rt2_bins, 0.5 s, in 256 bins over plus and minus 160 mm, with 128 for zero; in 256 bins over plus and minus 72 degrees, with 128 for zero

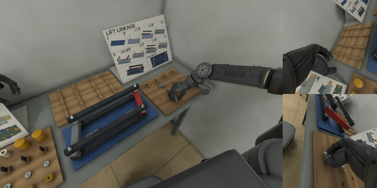R 441 -336 21, 0 0 -100, 37 93 0, 13, tips 13 26 104, 20 50 105, 5 52 105, -8 34 54, -18 33 48. L 515 290 223, 0 -1 -100, -95 32 0, 27, tips 12 -19 104, 20 -59 106, 5 -60 106, -8 -34 55, -18 -33 50. Base. Head -20 50. Camera 125 -27 540, 60 -22 -77, -34 -94 0

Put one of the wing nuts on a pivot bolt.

0 128 157 169 128 128 131 254 128 128 129 128 126 127 128 126 128 128 128 125 128 128 126 128 128 127 128 128 128 168 128 128 128 128 128 128 128 128 128 128 128 128 128 128 128 128 128 128 128 128
